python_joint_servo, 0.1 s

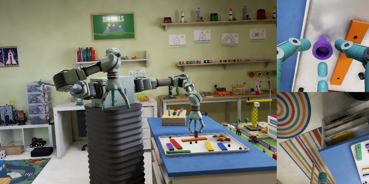R joints 111 51 -85 105 -122 136 96, 444 -275 330, 0 0 -100, 0 100 0, 142, tips 0 -82 147, 71 41 147, -71 41 147. L joints 100 64 -122 102 -113 79 24, 450 404 53, 0 0 -100, 99 16 0, 44, tips 0 30 147, 26 -15 147, -26 -15 147. Torso joints 360. Base. Camera 1598 -1043 557, -77 63 -11, 63 77 -5
right.servo_j([1.938, 0.894, -1.476, 1.839, -2.133, 2.381, 1.682])
right.gripper.move(0.142)
right.move_thumb(0.000, -0.082, 0.147)
right.move_index(0.071, 0.041, 0.147)
right.move_middle(-0.071, 0.041, 0.147)
left.servo_j([1.749, 1.117, -2.128, 1.785, -1.971, 1.375, 0.423])
left.gripper.move(0.044)
left.move_thumb(0.000, 0.030, 0.147)
left.move_index(0.026, -0.015, 0.147)
left.move_middle(-0.026, -0.015, 0.147)
torso.move(0.360)
base.move(0.000, 0.000, 0.000)

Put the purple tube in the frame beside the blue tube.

right.servo_j([1.940, 0.893, -1.476, 1.839, -2.133, 2.382, 1.682])
left.servo_j([1.752, 1.118, -2.132, 1.786, -1.970, 1.372, 0.426])
left.gripper.move(0.039)
left.move_thumb(0.000, 0.026, 0.147)
left.move_index(0.022, -0.013, 0.147)
left.move_middle(-0.022, -0.013, 0.147)
